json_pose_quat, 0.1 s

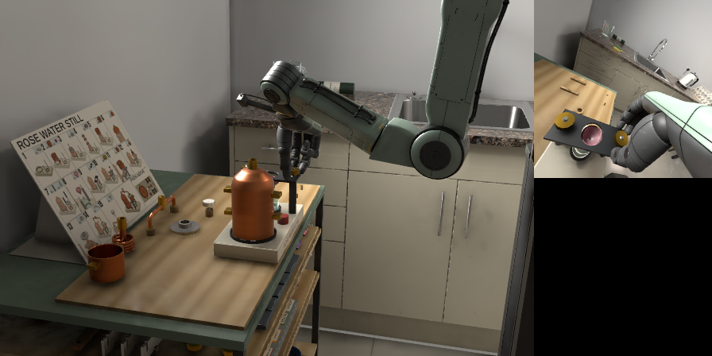R 433 -189 1018, 6 -2 -100, -26 -97 1, 35, tips 19 29 149, 31 84 150, 8 84 150, -13 50 72. Base. Camera 137 1228 1504, 23 -91 -33, -97 -25 1
{"arm": {"position": [0.433, -0.189, 1.018], "rotation": [0.008, 0.991, -0.131, 0.032], "gripper": 0.035, "thumb": [0.019, 0.029, 0.149], "index": [0.031, 0.084, 0.150], "middle": [0.008, 0.084, 0.150], "ring": [-0.013, 0.050, 0.072]}, "base": [0.000, 0.000, 0.000]}

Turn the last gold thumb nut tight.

{"arm": {"rotation": [0.008, 0.993, -0.111, 0.032], "index": [0.031, 0.083, 0.150], "ring": [-0.013, 0.049, 0.078]}}
